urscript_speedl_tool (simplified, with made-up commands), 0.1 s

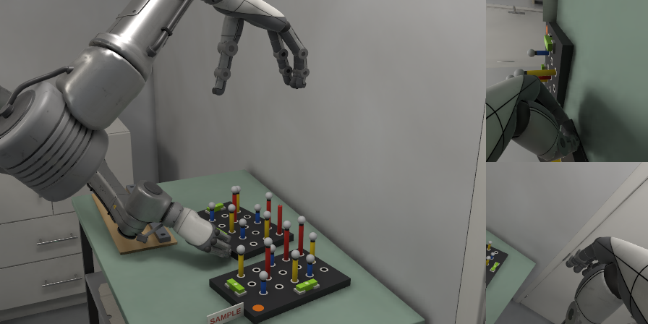R 18 228 940, 0 100 0, 92 0 40, 104, tips 9 -10 133, 25 112 135, 7 113 135, -11 113 131. L -49 769 1401, 60 64 48, -63 0 78, 0, tips 16 -38 134, 17 -61 135, 7 -48 76, -11 -44 67. Base. Camera 792, 0 36 93, 100 0 0

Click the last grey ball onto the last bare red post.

right: speedl(in_tool([0.000, 0.000, 0.000, 0.00, 0.00, 0.00]), a=5)
right: rq_move(0)
right: set_thumb([0.000, 0.000, 0.000])
right: set_index([0.000, 0.000, 0.000])
right: set_middle([0.000, 0.000, 0.000])
right: set_ring([0.000, 0.000, 0.000])
left: speedl(in_tool([-0.021, 0.010, -0.064, 0.00, 0.65, -0.24]), a=5)
left: rq_move(255)
left: set_thumb([-0.005, 0.015, 0.005])
left: set_index([-0.004, -0.013, 0.004])
left: set_middle([0.000, 0.000, 0.000])
left: set_ring([0.000, -0.005, -0.018])
set_base([0.000, 0.000, 0.00])
